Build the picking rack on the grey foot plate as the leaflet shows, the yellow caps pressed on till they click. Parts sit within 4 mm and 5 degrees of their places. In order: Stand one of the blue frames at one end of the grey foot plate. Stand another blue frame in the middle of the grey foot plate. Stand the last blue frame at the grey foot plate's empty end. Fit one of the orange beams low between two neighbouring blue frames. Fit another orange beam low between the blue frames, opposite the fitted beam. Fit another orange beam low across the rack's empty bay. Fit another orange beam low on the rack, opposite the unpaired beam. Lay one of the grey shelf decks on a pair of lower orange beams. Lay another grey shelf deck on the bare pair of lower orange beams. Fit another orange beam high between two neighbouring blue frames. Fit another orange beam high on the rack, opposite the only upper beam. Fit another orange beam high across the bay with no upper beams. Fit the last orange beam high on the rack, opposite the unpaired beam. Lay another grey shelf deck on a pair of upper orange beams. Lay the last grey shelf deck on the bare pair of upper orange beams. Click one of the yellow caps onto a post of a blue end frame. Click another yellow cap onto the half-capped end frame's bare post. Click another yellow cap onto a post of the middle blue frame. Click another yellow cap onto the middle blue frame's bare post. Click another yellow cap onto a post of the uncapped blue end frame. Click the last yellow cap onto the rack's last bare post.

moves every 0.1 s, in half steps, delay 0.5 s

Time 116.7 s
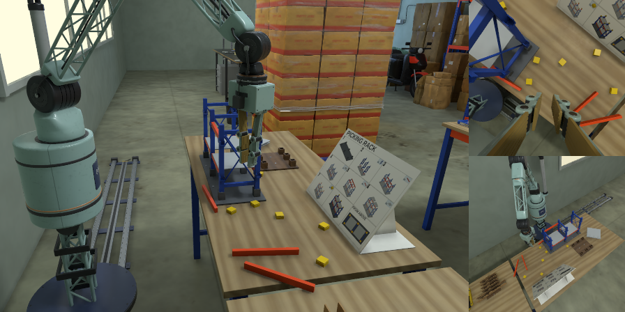C522 R513605505499600502564502423024e429446539

R522580426496534496500
R518572432496530496500
R517564440496526496500
R514552451496522496500
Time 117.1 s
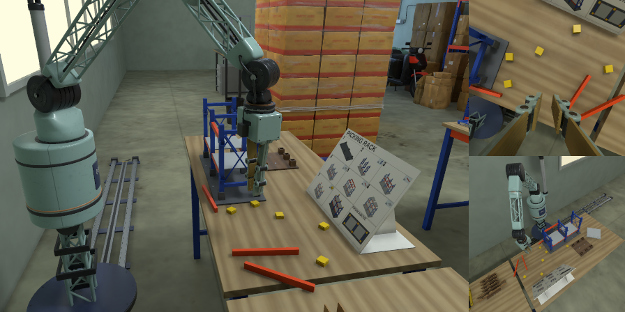C522 R518622489499600501543502410024e439460527

R511540463496516496500
R508526477496510498500
R505516486498506498500
R503510494498504498500
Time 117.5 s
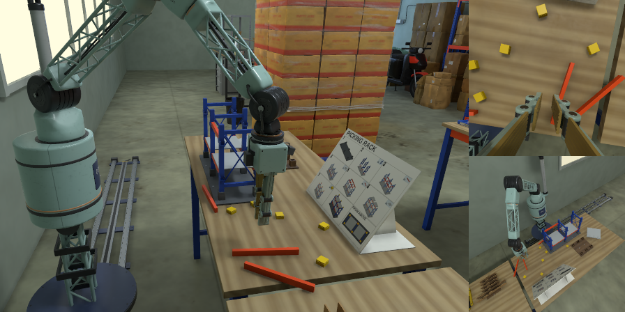C522 R523638474499600502520502402024e446476515

R500504496
hold
hold
R498512500
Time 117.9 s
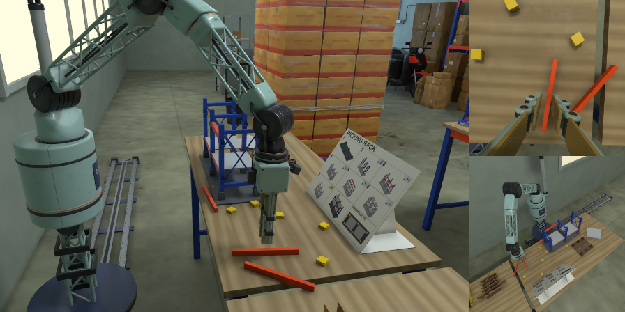C522 R525647465499600501507501400024e450484510

R498524500
R500536500
R500534500
R500526500
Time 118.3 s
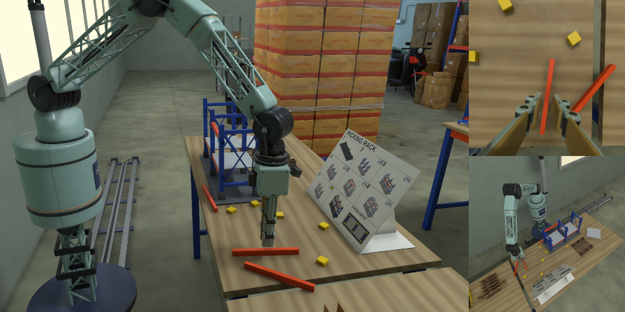C522 R526648464500600500506500400024e450485509

R500516500
R500506500
hold
hold
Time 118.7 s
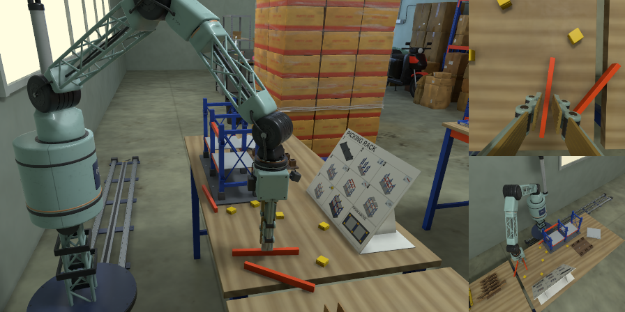C522 R526652464500600500506500400024e451488508

R500500500500500500476
hold
hold
hold
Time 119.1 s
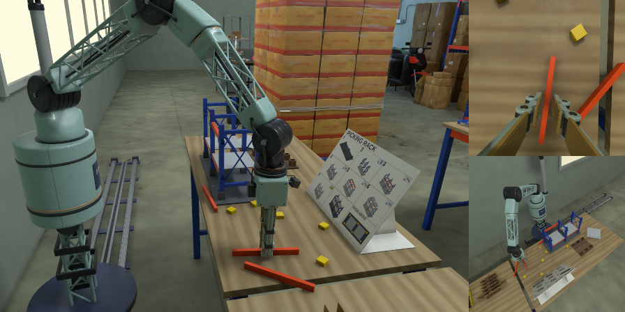C522 R526656464500600500506500400024e452490508

hold
hold
hold
hold
R500484500
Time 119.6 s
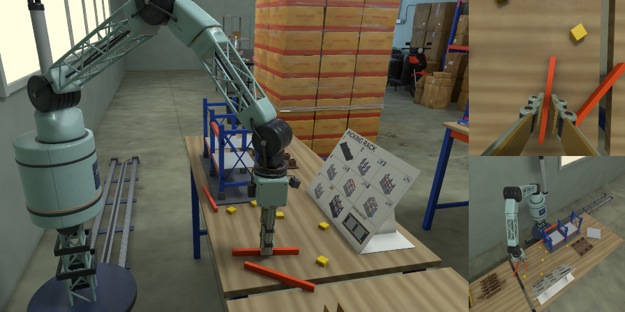C522 R526657464500600500506500400011e452490508

R500466502
R505444516500506500500
R515434533500514500500
R527432558500526502500
R535436579500534502500
R540446589500536502500
R540450591502538502500
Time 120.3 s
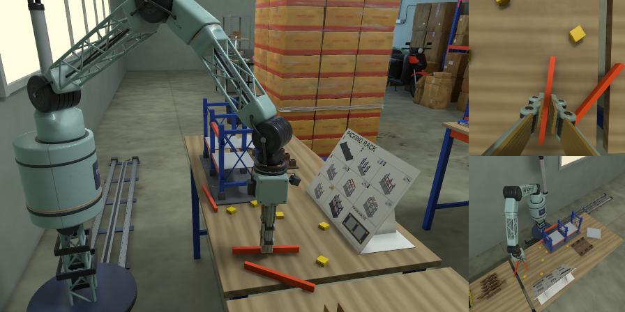C522 R526653465500600500506500400011e451488508

R540454591502538500500
R538456591504538500500
R538456591502538500500
R538456591502538500500
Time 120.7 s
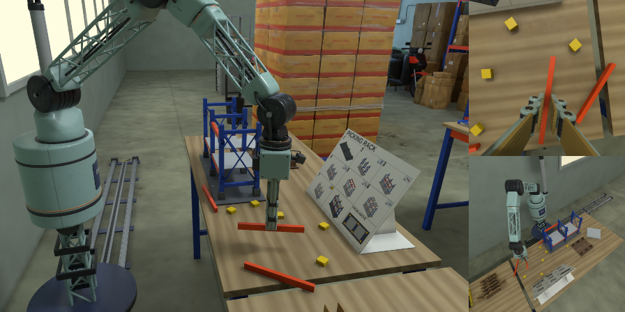C522 R531639476501600499488499401011e450478518

R536454595502538500500
R530454598502538500500
R524456600502538500500
R518456601504536500500
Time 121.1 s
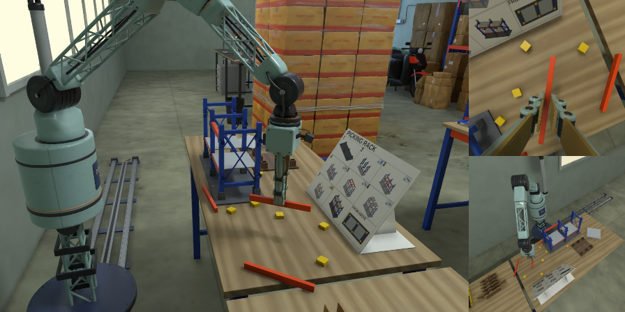C522 R539629495500600499460499408011e452473531

R507456604504532500500
R495458605504530500500
R483456604502528500500
R472458603502524502500
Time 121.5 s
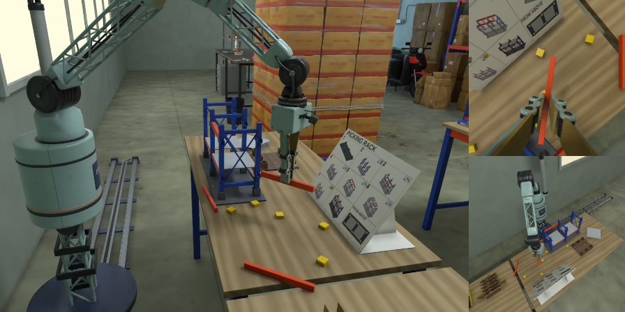C522 R546620515500600499436499423011e453468544

R466460601502522502500
R460462600502522504500
R454464594504522504500
R449464591504522504500
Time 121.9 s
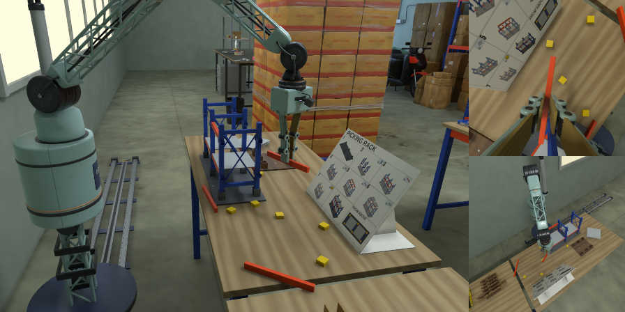C522 R548610538501600499418500442011e450461557

R448468579502520502500
R454472568502518502500
R460478551502514504500
R467482539502512504500
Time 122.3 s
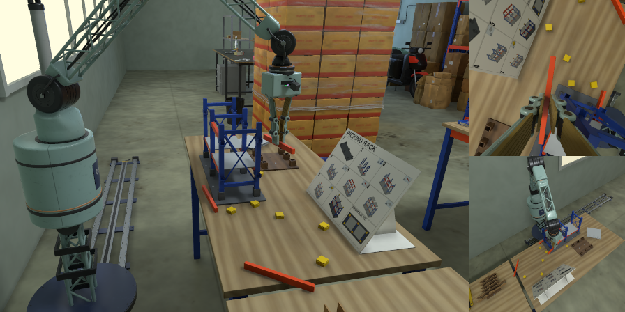C522 R541602559501600499409501458011e443451570

R476490524502508504500
R485494515
hold
R498498502502500502500
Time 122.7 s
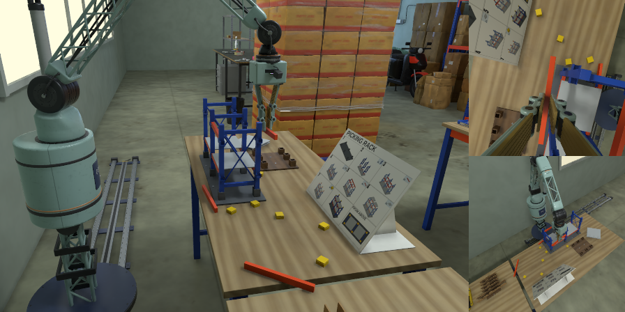C522 R531595577502600499404501473011e433442579

hold
hold
R492502497
R481502494500502500500
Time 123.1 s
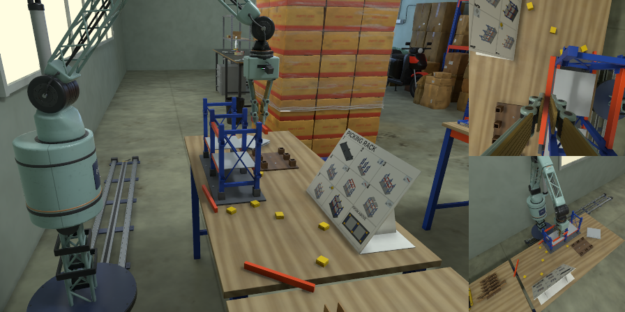C522 R526592583501600499402501479011e429439582

R475500494
R473500494
R475502494
R480506496
